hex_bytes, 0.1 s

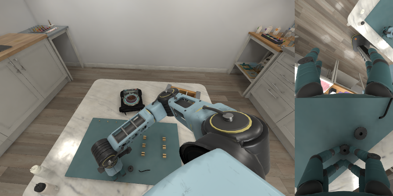R -143 630 147, 0 100 0, 59 0 -81, 18, tips 19 -15 130, 19 19 131, -19 4 126, -19 -6 127. L -479 179 -110, 0 100 0, 85 0 53, 112, tips 19 66 131, 19 -66 131, -19 -66 131, -19 66 131. Base. Head -43 46. Camera 654, 0 71 70, 100 0 0

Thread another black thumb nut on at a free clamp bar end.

800800800800800800F768007E780980081C81580081C8158007E6811800800800800800800000800800800800800800800800800800800800800800800800800
